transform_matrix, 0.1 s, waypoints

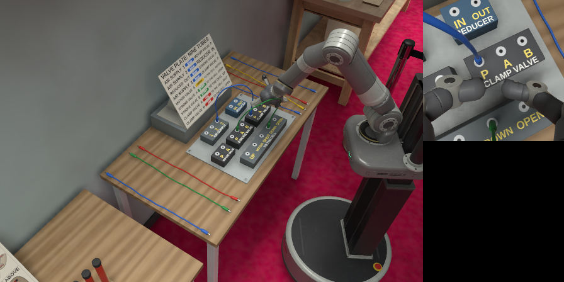R 503 -312 999, 28 -47 -84, -86 -51 0, 16, tips 0 -21 158, 30 118 163, 0 19 160, -30 124 157. Base. Camera 674 1179 2344, 4 -67 -74, -100 -6 0
matrix: 0.430 -0.859 0.278 0.503 -0.719 -0.512 -0.470 -0.312 0.546 0.003 -0.838 0.999; gripper: 0.016; thumb: 0.000 -0.021 0.158; index: 0.030 0.118 0.163; middle: 0.000 0.019 0.160; ring: -0.030 0.124 0.157
base: 0.000 0.000 0.000

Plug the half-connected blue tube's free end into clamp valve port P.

matrix: 0.491 -0.839 0.233 0.495 -0.756 -0.544 -0.364 -0.332 0.432 0.003 -0.902 1.007; gripper: 0.017; index: 0.030 0.123 0.159; ring: -0.030 0.125 0.157
